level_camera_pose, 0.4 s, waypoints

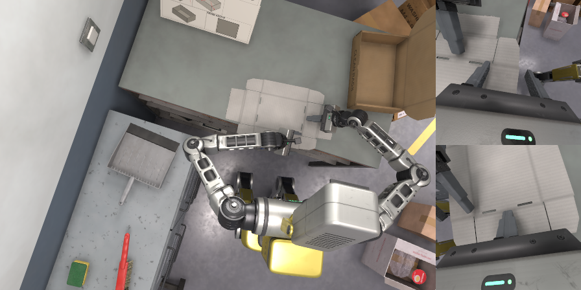R 419 1238 210, -62 78 14, 21 -1 98, 0. L 357 1239 100, 72 69 -1, -20 19 -96, 75. Base. Camera 1256, 1 100 7, 100 -1 0
R605810302438578514521499598000 L589810275572569499480519404075 B500500500

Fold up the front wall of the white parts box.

R605814302440579513521500598000 L589810276572570499480519404075
